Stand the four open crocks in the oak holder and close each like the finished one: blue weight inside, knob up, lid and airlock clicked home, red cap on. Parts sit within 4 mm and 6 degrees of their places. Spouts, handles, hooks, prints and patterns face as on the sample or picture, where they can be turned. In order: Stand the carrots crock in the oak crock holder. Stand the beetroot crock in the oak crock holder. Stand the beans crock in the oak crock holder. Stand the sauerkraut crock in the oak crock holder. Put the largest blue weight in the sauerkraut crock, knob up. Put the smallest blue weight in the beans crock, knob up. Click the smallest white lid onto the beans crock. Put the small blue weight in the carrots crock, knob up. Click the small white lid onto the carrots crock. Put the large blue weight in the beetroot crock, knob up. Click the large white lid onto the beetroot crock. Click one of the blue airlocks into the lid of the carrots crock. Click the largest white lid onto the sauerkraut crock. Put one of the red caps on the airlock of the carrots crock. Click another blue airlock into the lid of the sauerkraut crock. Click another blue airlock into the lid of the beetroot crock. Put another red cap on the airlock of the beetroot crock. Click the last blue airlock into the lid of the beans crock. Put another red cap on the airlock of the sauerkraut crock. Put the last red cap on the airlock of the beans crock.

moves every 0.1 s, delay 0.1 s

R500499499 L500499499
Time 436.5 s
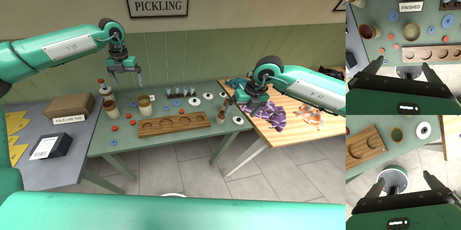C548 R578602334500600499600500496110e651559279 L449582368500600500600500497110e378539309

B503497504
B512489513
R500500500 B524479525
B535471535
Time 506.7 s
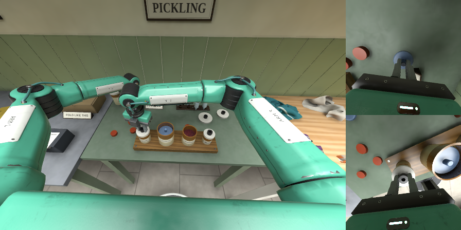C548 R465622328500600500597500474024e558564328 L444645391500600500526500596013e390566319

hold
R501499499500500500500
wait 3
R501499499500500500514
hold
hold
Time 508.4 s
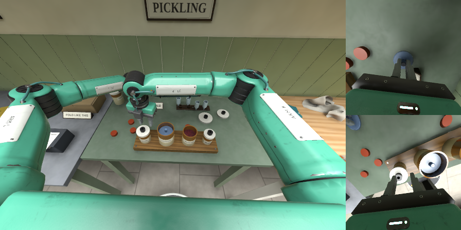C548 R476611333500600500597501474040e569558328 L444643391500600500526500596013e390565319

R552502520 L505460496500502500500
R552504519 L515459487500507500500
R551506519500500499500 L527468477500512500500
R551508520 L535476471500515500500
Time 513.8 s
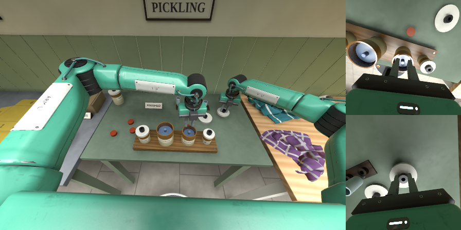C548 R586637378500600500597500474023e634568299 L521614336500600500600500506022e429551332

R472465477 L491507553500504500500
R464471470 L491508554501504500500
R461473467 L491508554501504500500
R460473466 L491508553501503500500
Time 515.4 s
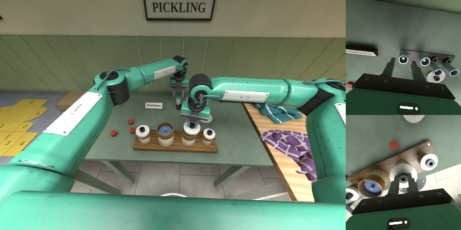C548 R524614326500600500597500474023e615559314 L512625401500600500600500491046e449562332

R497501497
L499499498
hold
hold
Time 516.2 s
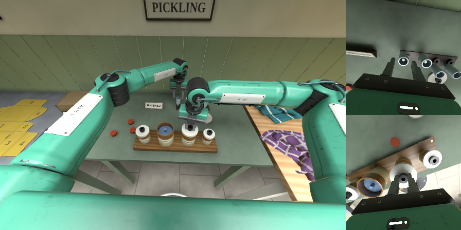C548 R523616326500600500597500474023e615560314 L511631401500600500600500491046e449565332

R500506499 L499514498
R499507499 L499507498
R499505499 L499502499
hold
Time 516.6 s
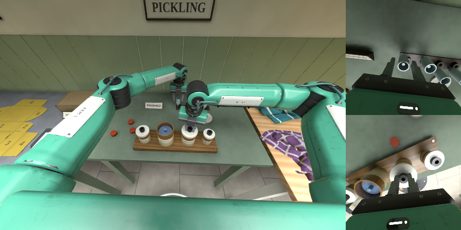C548 R523619326500600500597500474023e615562314 L511635401500600500600500491046e449567332

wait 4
R500499499
hold
hold
hold
R500504499 L499499498500500500477
R500509499
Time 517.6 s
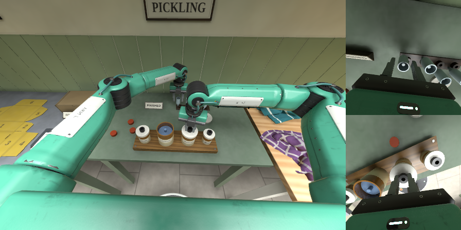C548 R523619326500600500597500474023e615562314 L511635401500600500600500491037e449567332

R500513498
R500516499
R500509499
R500503499 L500500500500500500493
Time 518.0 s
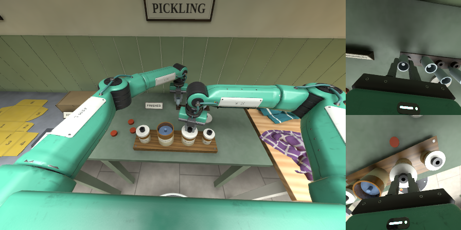C548 R523619327500600500597500474023e615563315 L511635401500600500600500491029e450567333

R500501499 L499500500500500500504
hold
hold
hold
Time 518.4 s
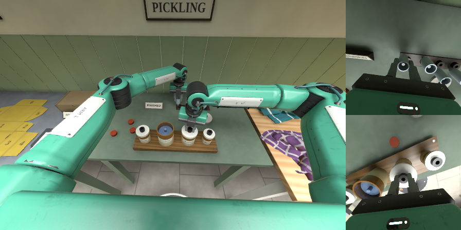C548 R523619326500600500597500474023e615562314 L511635401500600500600500491029e450567332

hold
R500499499
hold
hold
R499499499
R499499499500500500515
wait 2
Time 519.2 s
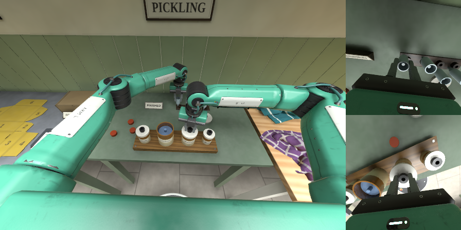C548 R523619326500600500597500474038e615562314 L511635401500600500600500491029e449567332

hold
R499498499 L499498499
R500494499 L499494499
R501486500 L499484498
R503477504 L497469495
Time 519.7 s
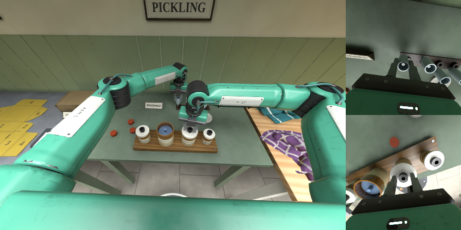C548 R523616326500600500597500474038e615561314 L511632400500600500600500491029e449565332

R508479511 L492461487
R517497523 L484465475500502500500
R524515532500500500504 L478471466500503500500
R527524537 L475475462499503500500
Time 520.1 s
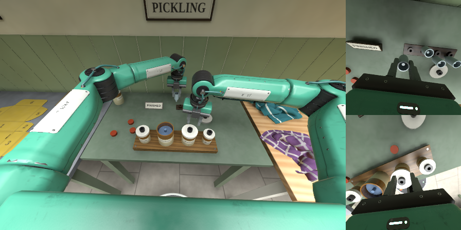C548 R530615335500600500597500474041e620560311 L506618392500600501599500488029e433557333

R528525538 L473476460499502500500
R528525537 L473476459499502500500
R528524538 L473475459499503500500
R528524537 L474476459499503500500
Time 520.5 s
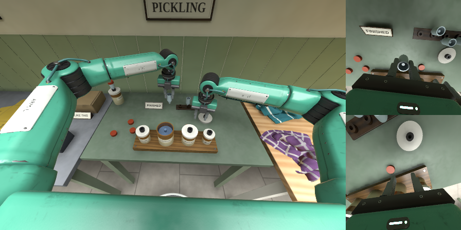C548 R543626352499600499597500474042e624566308 L494608375500600501599500485029e413551329

R527525537 L474478459499503500500
R526525536 L473483458499503500500
R523520531 L471489457499503500500
R515512520 L471494456499503500500e465495482
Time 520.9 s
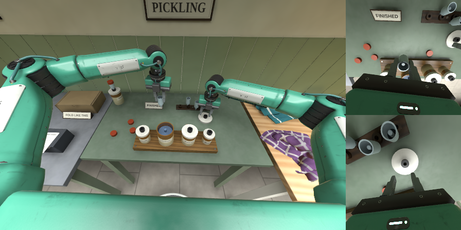C548 R554637367499600499597500474042e625570307 L483600357500600501598500480029e396547322

R506505510e496500503 L471498455499503500500
L471500454499503500500
L471502455499503500500
L473506459499503501500
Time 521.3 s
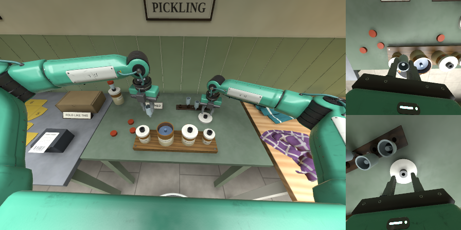C548 R556638370500600500597500474042e624570308 L471600339501600501597499476029e381547313

L478509466
L487508479499501500500
L494504489
L498501496
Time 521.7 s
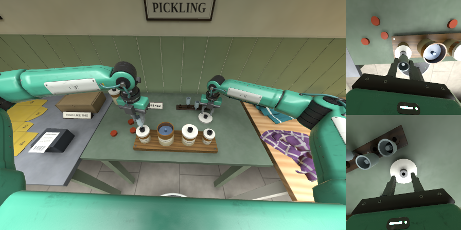C548 R556638370500600500597500474042e624570308 L464603329500600500597499474029e374549307

hold
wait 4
L501500499
hold
hold
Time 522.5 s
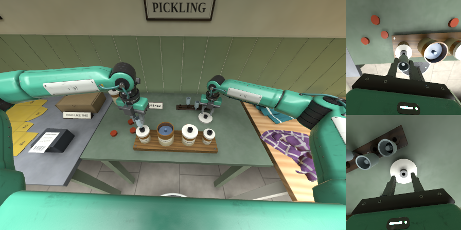C548 R556638370500600500597500474042e624570308 L464604329500600499597500474029e374549307

hold
R500509499 L500502499
R500519499 L500504499
R500520499 L500506499
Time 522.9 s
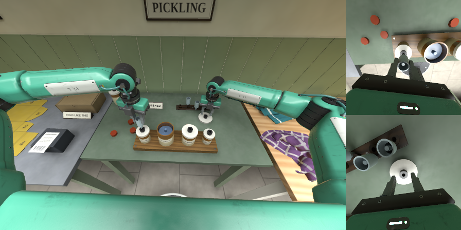C548 R556642370500600500597500474042e624572308 L464605329500600500597500474029e374550308

R500514499500500500476 L500507499
R500506499 L500512499
R500501499 L500516499
L500516499
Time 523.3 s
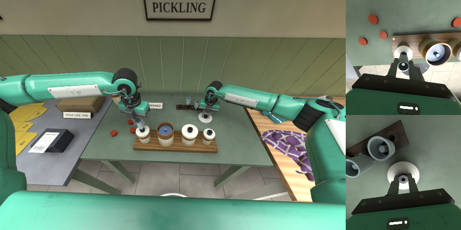C548 R556646370500600500597500474024e623574308 L464610329500600500597500474029e374552308

L500513498
R500500500500500500493 L500508499
R499500501500500500504 L500503499e502500501
L500502499e502499501
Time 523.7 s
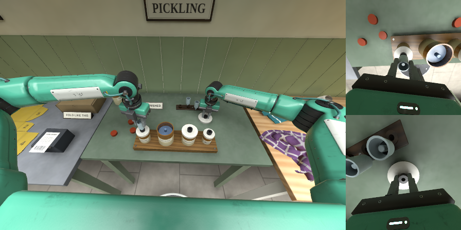C548 R556646371500600500597500474024e623574308 L464610329500600500597500474029e374552308

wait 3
L500502499500500500500
hold
hold
L500499499
hold
hold
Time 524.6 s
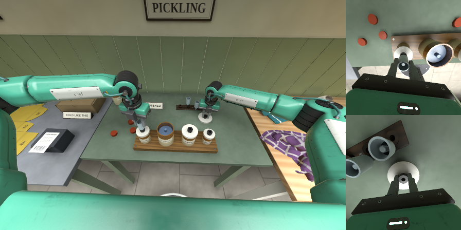C548 R556646370500600500597500474024e623574308 L464610329500600500597500474029e374552308

hold
L500499499500500500513
hold
hold
hold
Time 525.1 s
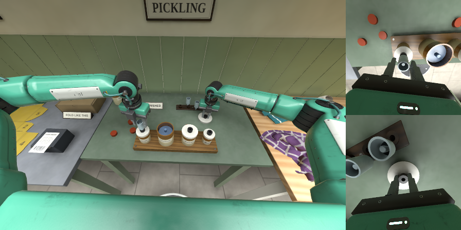C548 R556646370500600500597500474024e623574308 L464610329500600500597500474042e374552308

R500498499 L500498499
R500493498 L500495499
R499482498 L499487499
R496467496 L498473499
R489458492 L492468501
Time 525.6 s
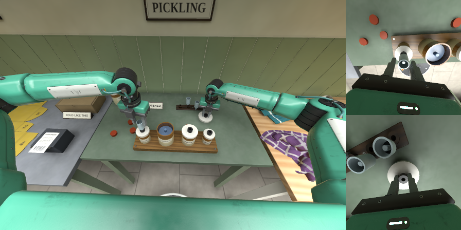C548 R555639370500600500597500474024e624570308 L464604329500600500597500474042e374549307

R478461483 L478480504
R468466477 L466498507500500500511
R463468474 L458513509
R462470474 L458523509e474513472
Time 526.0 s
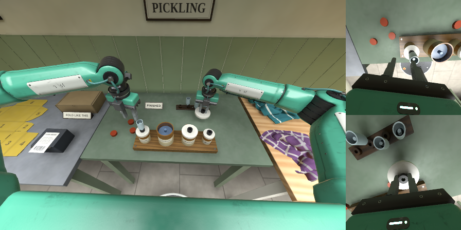C548 R543624361500600500597500474024e621564310 L451602332500600500597500474053e365550298

R463470474 L462530508e478512474
R464470473 L465534507
R464472473 L466535507
R461477472 L466536507
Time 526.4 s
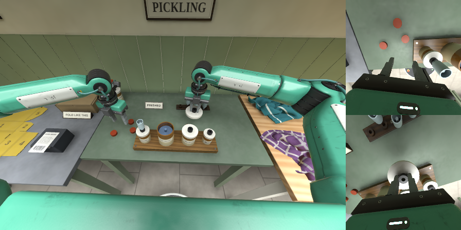C548 R527611350500600500597500474024e613558316 L435616336500600500597500474053e356556287

R458487470e472490514 L466536507
R457495469e467495515 L466536507
R457498469e466498514 L467534507
R458501469 L473528506
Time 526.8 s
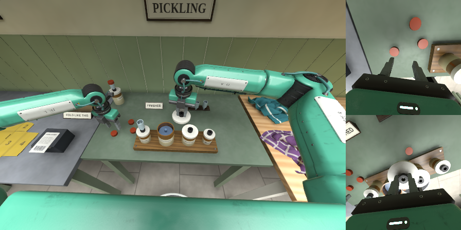C548 R508608338500600500597500474024e600556322 L420633340500600500597500474053e351561279

R461507470 L483518503
R467508475 L493507502
R481507484 L499501500
R492503493
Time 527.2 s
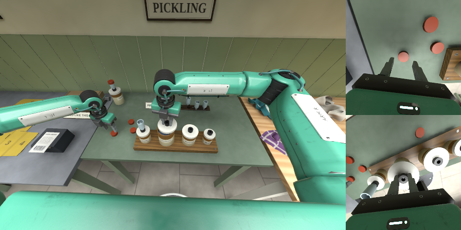C548 R494610328500600500597500474024e588557326 L415638341500600500597500474053e351563277

R499501497
hold
hold
hold
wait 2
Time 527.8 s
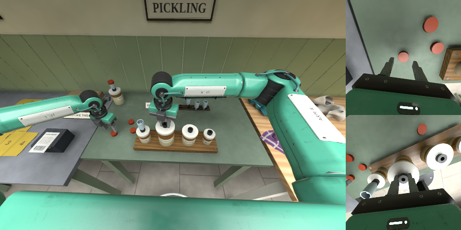C548 R494611327500600500597500474024e587558326 L415637341500600500597500474053e351562277

R502499499
hold
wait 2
R501502499 L501506499
R501504499 L501515499
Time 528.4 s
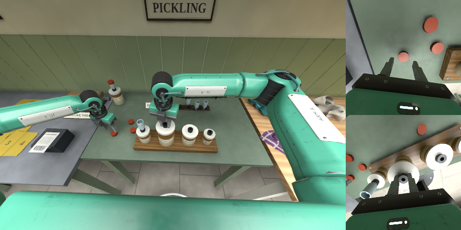C548 R494611327500600500597500474024e587558326 L415638341500600500597500474053e351563277

R501504499 L501520499
R501504499 L501521499
R501506499 L501515499
R501507499 L501508499
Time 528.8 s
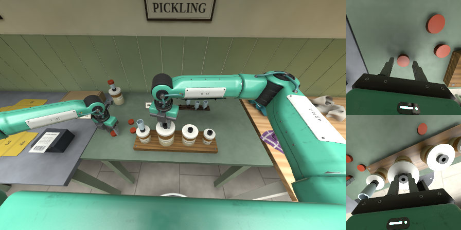C548 R494613327500600500597500474024e587559326 L415647341500600500597500474053e352566279

R501504499 L501503499
R501501499
hold
hold
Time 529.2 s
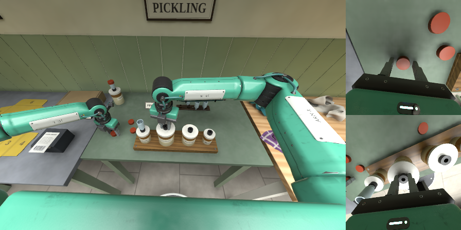C548 R494615327500600500597500474024e587560326 L415648341500600500597500474053e352566279

R501504499 L501499499500500500477
R501509499
R501514499
R501516499
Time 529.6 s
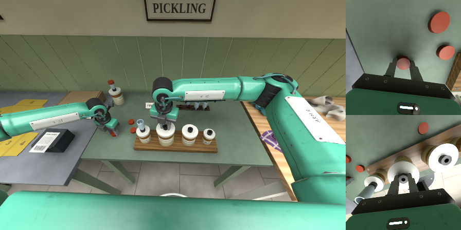C548 R494616328500600500597500474024e587561326 L415648341500600500597500474036e352566279

R501510499
R502503499 L500499500500500500493
R502501499 L500499500500500500504
hold
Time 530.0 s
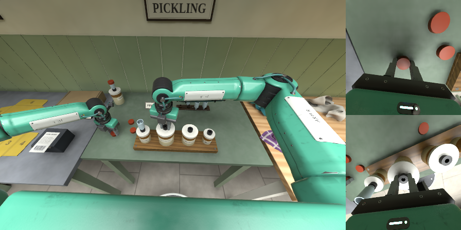C548 R494616327500600500597500474024e587560326 L415648341500600500597500474036e352566279

hold
hold
hold
R501499499500500500500
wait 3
R501499499500500500514
hold
hold
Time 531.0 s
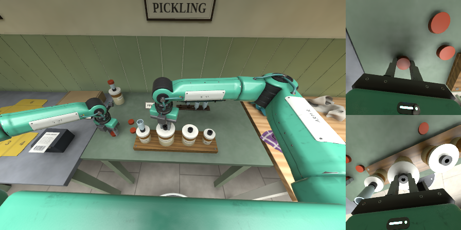C548 R494616327500600500597500474036e587560326 L415648341500600500597500474036e352566279

hold
R501498499 L501497499
R501494499 L501493499
R502486500 L502483499
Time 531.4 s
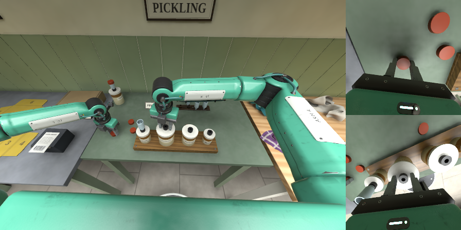C548 R494615327500600500597500474038e587560326 L415647341500600500597500474036e351566278

R504475504 L504467498
R508474513500499500500 L509455497
R515488527500496499500 L519452495
R521503540500494500508 L527454494
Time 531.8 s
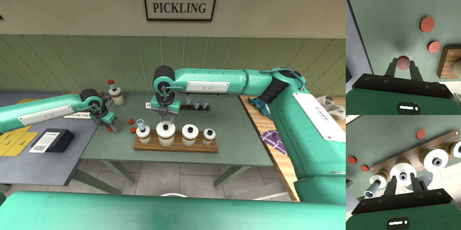C548 R497607334500600500597500477038e590556325 L419630340500600500597500474036e351562278

R524511545500494500500 L530456494
R525513546500494500500 L531456493e510484517
R523512545500493500500 L531456491
R523512545501493500500 L530457491
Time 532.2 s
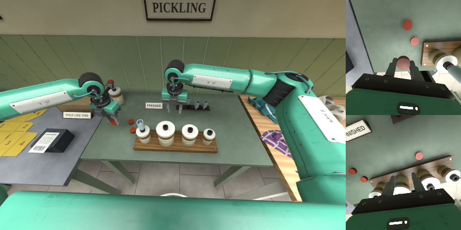C548 R507612354500600499599500487046e595559323 L432611337500600500597500474036e355555285

R524512545501494500500 L532460491
R524512545501494500500 L536467491
R524512546501494500500 L544481489e525487531
R524512546501494500500 L548495488e530490534
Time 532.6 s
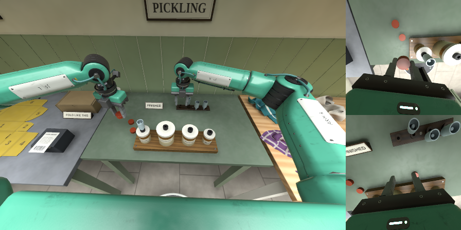C548 R517618374500600500600500496046e596561323 L448598333500600500597500474036e363549296

R524512546501494500500 L548504488
R522512544501493500500 L540508490
R521513542501494500500 L525507493
R517512535501495499500 L511504496
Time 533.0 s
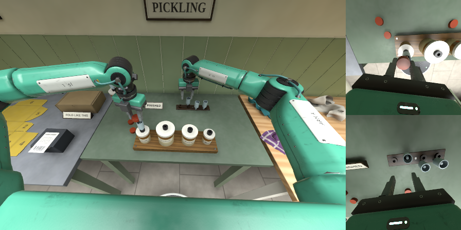C548 R527624393499600499600501505046e590564324 L464600329500600500597500474036e374548307

R510508520501497499500
R504504509
hold
hold
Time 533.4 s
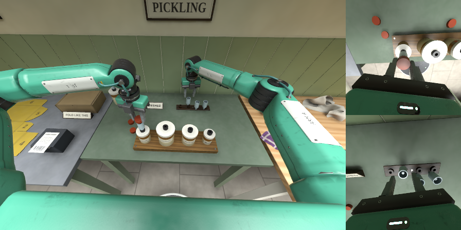C548 R530627400500600500600500508046e587565325 L465601329500600500597500474036e374548308

hold
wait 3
R500498499
hold
hold
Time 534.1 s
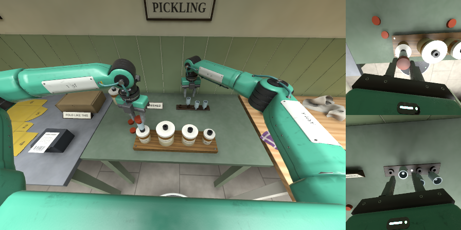C548 R530626400500600500600500508046e587565325 L465601329500600500597500474036e374548308

hold
R500507498 L501502499
R500515498 L501504499
R501520498 L501504499
R501519499 L501504499
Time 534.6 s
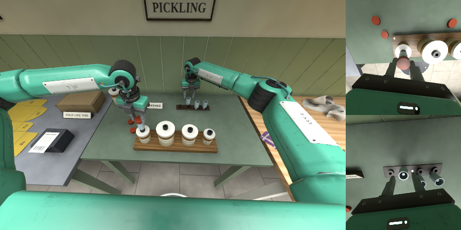C548 R530631399500600500600500508046e586568325 L465602329500600500597500474036e374549308

R500514499 L501505498
R500507499 L500506498
R501502499
R501501499
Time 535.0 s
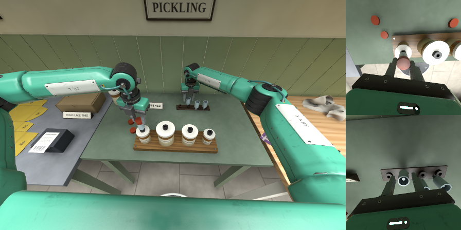C548 R530636399500600500600500508046e586570325 L465604329500600500597500474036e374550308

hold
hold
L500501499
L500498499
L500495499
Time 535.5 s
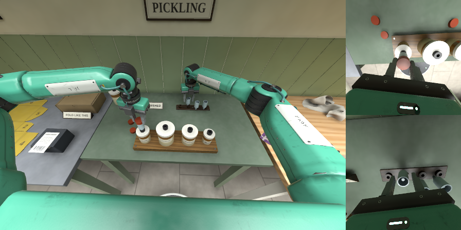C548 R530637399500600500600500508046e586570325 L465604329500600500597500474036e374550308

L501492499
hold
hold
hold
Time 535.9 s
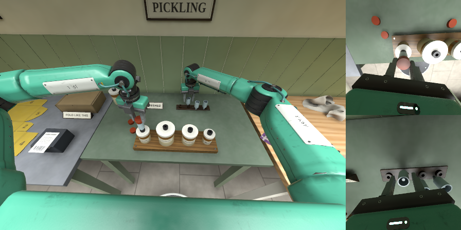C548 R530636399500600500600500508046e586570325 L465602329500600500597500474036e374549308

hold
hold
R500499498500499500477
L501501498
L500503498
